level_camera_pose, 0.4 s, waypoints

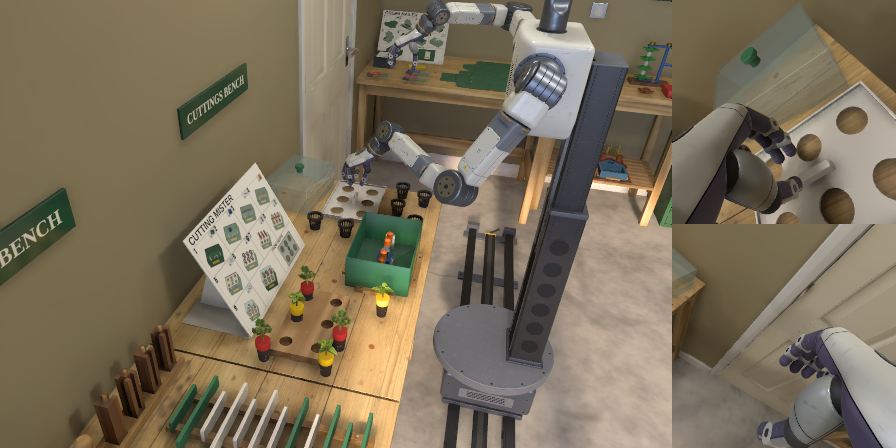R 264 590 2015, 0 100 0, -97 0 26, 65, tips 15 7 125, 21 87 125, 4 87 125, -12 88 122, -27 88 109. L 91 878 1632, 0 100 -1, 97 0 -25, 21, tips 15 -29 124, 24 -64 125, 6 -65 125, -10 -40 66, -21 -39 59. Base. Camera 1771, 1 54 84, 100 -2 0
R566648754500600500403500526065t500500500i500500500m500500500r500500500l500500500 L523720658500600499597500475021t500500500i500500500m500500500r500500500l500500500 B500500500

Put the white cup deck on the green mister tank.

Rl500502500 L522736659499600500597501474021
